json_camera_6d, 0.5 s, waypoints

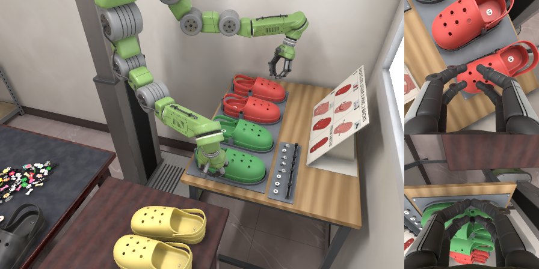R 44 129 1075, 10 52 85, -94 -22 25, 0, tips 18 -7 146, 18 6 146, -18 13 147, -18 -12 147. L 365 -295 1456, -26 84 48, -67 -52 53, 16, tips 18 16 147, 18 -16 146, -18 -16 147, -18 16 147. Base. Camera 898, -3 -75 -66
{"right": {"position": [0.044, 0.129, 1.075], "rotation": [-0.319, 0.824, -0.468, -0.942, -0.224, 0.249], "gripper": 0.000, "thumb": [0.018, -0.007, 0.146], "index": [0.018, 0.006, 0.146], "middle": [-0.018, 0.013, 0.147], "ring": [-0.018, -0.012, 0.147]}, "left": {"position": [0.365, -0.295, 1.456], "rotation": [-0.691, 0.182, -0.699, -0.673, -0.516, 0.531], "gripper": 0.016, "thumb": [0.018, 0.016, 0.147], "index": [0.018, -0.016, 0.146], "middle": [-0.018, -0.016, 0.147], "ring": [-0.018, 0.016, 0.147]}, "base": [0.000, 0.000, 0.000]}

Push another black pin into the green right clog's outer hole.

{"right": {"position": [0.043, 0.151, 1.095], "rotation": [-0.321, 0.827, -0.462, -0.942, -0.229, 0.244], "gripper": 0.000, "thumb": [0.018, -0.005, 0.146], "index": [0.018, 0.002, 0.145], "middle": [-0.018, 0.008, 0.145], "ring": [-0.018, -0.006, 0.145]}, "left": {"position": [0.365, -0.295, 1.456], "rotation": [-0.691, 0.182, -0.699, -0.673, -0.516, 0.531], "gripper": 0.015, "thumb": [0.018, 0.016, 0.147], "index": [0.018, -0.016, 0.147], "middle": [-0.018, -0.016, 0.147], "ring": [-0.018, 0.016, 0.147]}, "base": [0.000, 0.000, 0.000]}
